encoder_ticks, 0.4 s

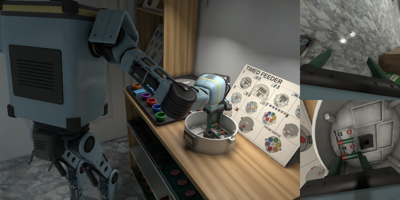R joints -33 53 43 99 64 -85 -66, 191 -641 848, 0 -1 -100, -77 64 0, 48. L joints 29 18 -119 36 -91 45 -122, -17 321 458, -62 17 -76, -26 87 41, 110. Torso joints 495. Base. Camera -744 -677 1454, 82 31 -47, 35 -94 -1
1667,2651,2539,3180,2776,1080,1297,48,2382,2255,697,2454,1011,2560,660,110,495,0,0,2048

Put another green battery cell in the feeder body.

1677,2654,2519,3173,2771,1091,1301,44,2382,2255,697,2454,1011,2560,660,110,495,0,0,2048
